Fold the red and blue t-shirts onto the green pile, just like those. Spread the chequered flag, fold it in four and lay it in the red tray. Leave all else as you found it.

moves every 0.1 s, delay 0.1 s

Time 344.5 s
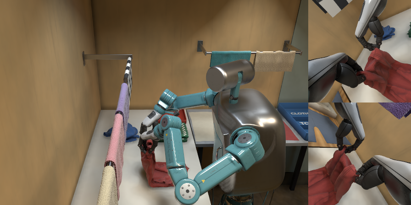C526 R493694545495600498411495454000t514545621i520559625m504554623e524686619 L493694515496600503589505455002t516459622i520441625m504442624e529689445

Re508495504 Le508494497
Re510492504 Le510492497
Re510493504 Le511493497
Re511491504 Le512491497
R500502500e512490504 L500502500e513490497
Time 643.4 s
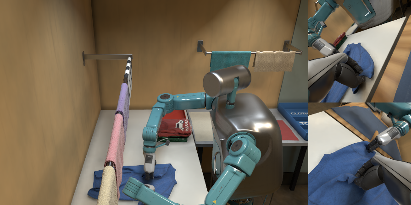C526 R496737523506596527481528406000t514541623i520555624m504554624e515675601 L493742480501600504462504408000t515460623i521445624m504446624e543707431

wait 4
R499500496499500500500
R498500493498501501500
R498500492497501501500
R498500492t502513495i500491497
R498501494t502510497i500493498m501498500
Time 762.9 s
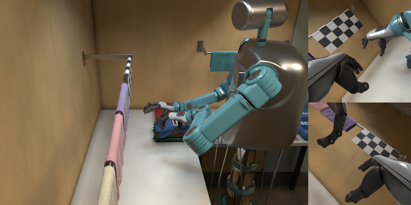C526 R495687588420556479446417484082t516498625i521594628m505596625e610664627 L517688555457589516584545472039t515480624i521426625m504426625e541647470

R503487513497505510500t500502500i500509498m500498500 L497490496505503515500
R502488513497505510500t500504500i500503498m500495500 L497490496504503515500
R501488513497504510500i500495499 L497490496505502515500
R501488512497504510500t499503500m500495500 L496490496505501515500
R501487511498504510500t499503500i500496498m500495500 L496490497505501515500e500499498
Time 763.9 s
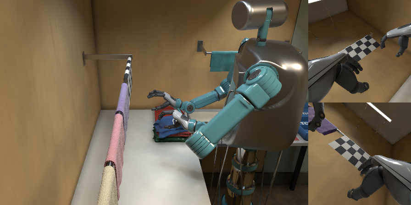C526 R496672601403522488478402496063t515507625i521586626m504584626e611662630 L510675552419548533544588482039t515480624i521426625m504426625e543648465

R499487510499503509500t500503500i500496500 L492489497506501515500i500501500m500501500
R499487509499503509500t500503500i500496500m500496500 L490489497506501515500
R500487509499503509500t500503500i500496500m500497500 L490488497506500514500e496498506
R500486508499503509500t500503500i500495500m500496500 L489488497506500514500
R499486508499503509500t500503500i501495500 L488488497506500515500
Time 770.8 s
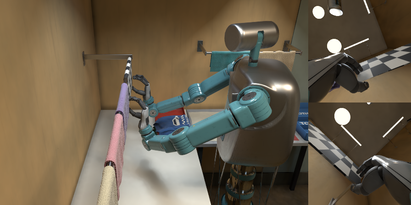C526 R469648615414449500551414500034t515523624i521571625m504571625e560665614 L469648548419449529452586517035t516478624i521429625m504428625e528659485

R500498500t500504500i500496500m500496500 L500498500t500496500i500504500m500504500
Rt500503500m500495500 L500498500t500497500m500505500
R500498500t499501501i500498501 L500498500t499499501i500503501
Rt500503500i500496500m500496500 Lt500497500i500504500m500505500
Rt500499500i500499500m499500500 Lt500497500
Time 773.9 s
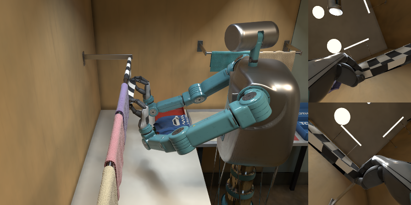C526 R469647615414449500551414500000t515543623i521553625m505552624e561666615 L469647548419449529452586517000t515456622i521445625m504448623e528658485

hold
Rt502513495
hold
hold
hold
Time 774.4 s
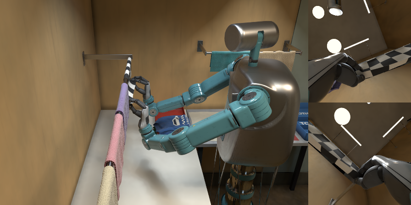C526 R469647615414449500551414500000t515543623i521553625m505552624e561666615 L469647548419449529452586517000t515457622i522446625m504448623e528658485

hold
hold
hold
hold
hold
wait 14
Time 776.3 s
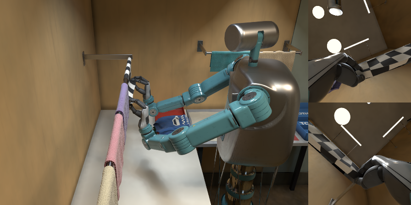C526 R469647615414449500551414500000t515543623i521553625m505552624e561666615 L469647548419449529452586517000t515457622i522446625m504448623e528658485

hold
hold
hold
hold
R501501500500500499500 L502500500
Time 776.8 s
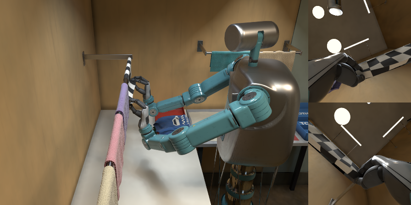C526 R469647615414449500551414500000t515543623i521553625m505552624e561666615 L469647548419449529452586517000t515457622i522446625m504448623e528658485

R504501499500500498500 L504501500499500498500e502503492
R507502499500500496500 L507502499499501496500
R510502498500500495500 L509503498498501495500
R512503497500500493500 L512503498498501494500
R514504496500500492500 L513504498497501493500
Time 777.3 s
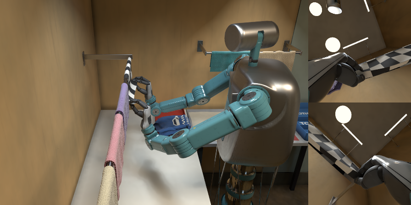C526 R471647614412453500547412500000t515543623i521553625m505552624e568671619 L472648548417453530456588516000t515457622i522445625m504448623e528659480

R515505496500500491500 L515504497497501492500
R516506495500500490500 L515505496496501491500
R515506495501500490500 L515506496497501491500
R515506495501499491500e526508513 L514506496497501492500
R514506495500499491500e524506512 L513506496496502491500
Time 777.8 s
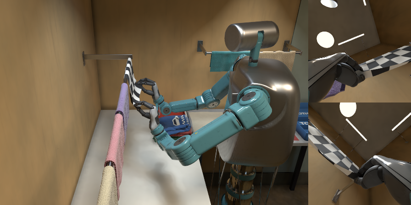C526 R479651612405469500531405500000t515543623i522553625m505552624e585680626 L479651546411469534471595511000t515456622i522445625m504448623e530659469

R513507494500499490500e524506508 L512507495496502491500
R512507493501498490500 L512507494496502491500
R512507493501498490500 L512507493496502490500
R512508493500498489500 L512508493496502490500
R512508493500498489500 L512509492496502490500
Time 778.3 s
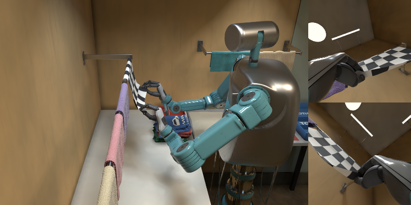C526 R486655608401489497511401500000t515543623i522553626m505552624e600683630 L486655543409489539490599504000t515456622i522445625m504448623e532659457

R512508493501498489500 L511509491496502490500
R511509493501498490500 L510509491496502490500e503494483
R511509493501498490500 L510508492496502491500
R510508493500498489500 L510508492496502491500
R510507493501498489500m500496498 L510508493495502490500
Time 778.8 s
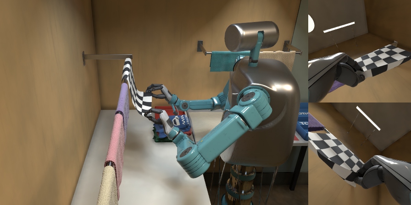C526 R492661604401508494492400499000t515544623i522553626m505552624e610686629 L492661539410508542507600497000t515456622i522446625m504448623e535657448

R509507494501498489500 L509507493495502490500
R509508494501498489500 L509507493495502490500
R509507494501498489500 L509507493495502491500
R509507493501498490500 L509507493495502491500
R509507494502498490500 L508507493495502490500
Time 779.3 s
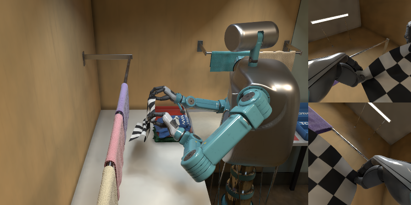C526 R496665601404527491474404497000t515544623i522553626m505552624e617689621 L496665536414526544523597488000t515456622i522446625m504448623e537654442

R508507494502498490500 L508507494495503490500
R508506494502498489500 L508507494495503491500e502489489
R508507494501498489500 L508507493495502491500
R508507495501498489500e502501478 L507507493495502490500
R507507495501498489500e501500491 L507507494495502490500
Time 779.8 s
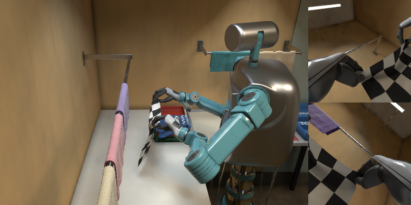C526 R501669598411544488456410493000t515544623i522553626m505552624e621693601 L501669532422544544538590478000t515456622i522446625m504448623e539650436

R506506496501498490500e500500497 L507506495495502491500
R505505496501498491500e499500499 L506505496496502493500
R504504496501498493500e499500500 L504504496496501494500
R503503497501499495500e499500502 L503503497497501495500
R502502498501500496500 L502501498498501497500
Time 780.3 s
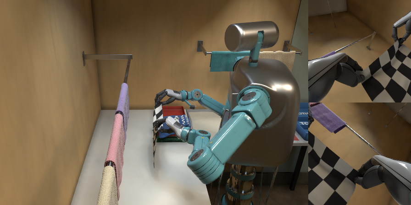C526 R504673595420559486442419490000t515544623i522553626m505552624e621693599 L505673529431559542550581470000t515456622i522446625m504448623e541646431

R501501499500500498500
R501500500
hold
hold
hold
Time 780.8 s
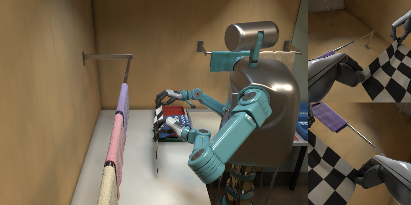C526 R505673595422562486439421489000t515544623i522553626m505552624e621693599 L505673529433561542552579468000t515456622i522446625m504448623e541645430

L500501500
hold
hold
hold
hold
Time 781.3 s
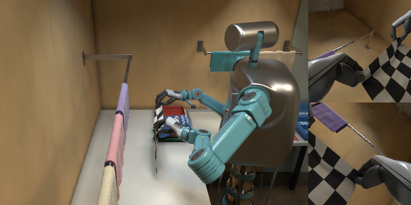C526 R505673595422562486439421489000t515544623i522553626m505552624e621693599 L505673529433561542552579468000t515456622i522446625m504448623e541645430

hold
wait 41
R498500499e499500506 L499500499
R497499497e497500508 L497499497500499499500
R495499496e495500506 L495499496
R494499494500499499500e493500503 L494499494
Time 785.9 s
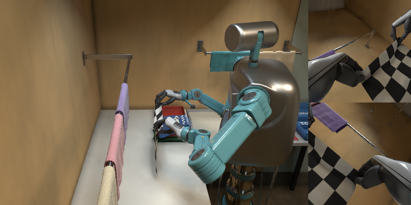C526 R504673594422562486439421489000t515544623i522553626m505552624e620693600 L504673528433562541553579468000t515456622i522446625m504448623e541644430

R492499492e491500502 L492499492500499500500
R491499491501499499500e489500501 L490499490499498499500
R489499490e488500503 L489499490499498499500
R488499490500499499500e487499506 L488499490500498499500
R488499490e487499508 L488500490500498499500
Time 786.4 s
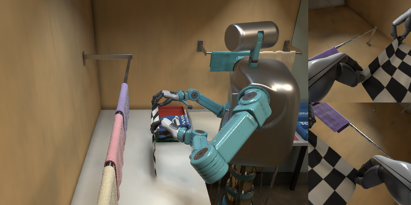C526 R499673590424563485438422488000t515544623i522553626m505552624e616693602 L500673524432563539554578469000t515456622i522446625m504448623e542641427

R489500491500499499500e487499508 L488500490499498499500
R489500491e487498508 L488500490499498499500
R488499491500499499500e486497508 L489499491500498499500
R488499491501498499500e485497509 L488500491500498499500
R488500491e485497509 L488500491499498499500
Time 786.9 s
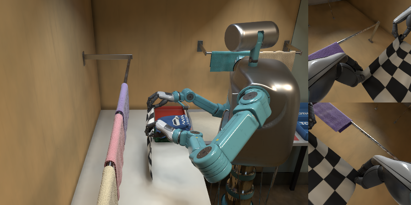C526 R493673585425564484437423487000t515544622i522553626m505553624e609692606 L493673519432564536557577470000t515456622i522446625m504448623e544638424

R487500491500499499500e485497508 L488500491499498499500
R487500491500499498500e484496508 L488500491499497498500
R488501492e484495509 L487501492499497498500
R488501492501499498500e484495509 L487501492499497498500
R487501492e483494509 L487501492500497499500
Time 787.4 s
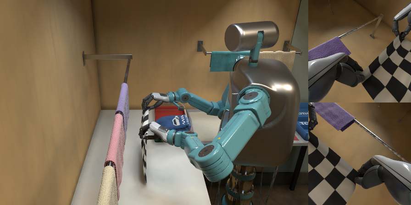C526 R487673580427566483436425485000t515544622i522553626m505553624e600690610 L487673514433567532560575471000t515456622i522446625m504448623e545636423

R487501492500499498500e483493508 L487501492500497499500
R487502492500499498500e484494506 L487502493499497498500
R488502493501499498500e485494504 L488501493499497498500
R489502494e487495503 L490501494499498499500
R491501495500499499500e490495504 L491501495499498499500
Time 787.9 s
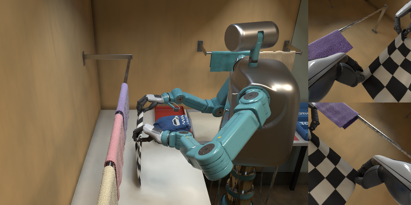C526 R479674576430569483433427483000t515544622i522553626m505553624e591687614 L480674510433569528564573474000t515456622i522446625m504448623e544634423

R494501496e492496504 L494502497
R496501498e494496505 L496501498
R499502499500500499500 L499502499500500499500
R502502499 L502502499
R505504500501500498500 L505504500500500498500
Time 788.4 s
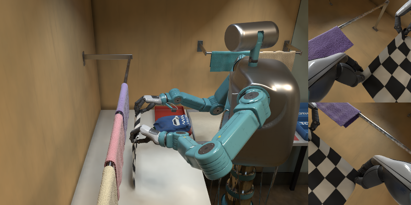C526 R478675575431570482432428483000t515544622i522553626m505553624e588685616 L478675509434570527565571474000t515456622i522446625m504448623e544634423

R507506500501500498500 L507506500499500498500
R509508499501500497500 L509508500499500497500
R510509499501500497500 L510510500498500497500
R511510499501500496500 L511511499498500497500
R511511500501500496500 L512511500499500496500
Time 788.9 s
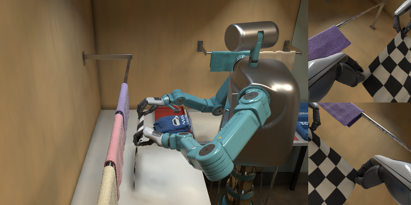C526 R482679575434573483429432482000t515544622i522553626m505553624e591686616 L482679508437573525568568473000t515456622i522446625m504448623e545635423

R511511500501500496500 L512510500499500496500
R512511500501500496500 L511510500498500496500
R512510500501500496500 L512510500498500497500
R512510500501499496500 L512510500499501497500
R512510499501499496500 L512511500499501496500
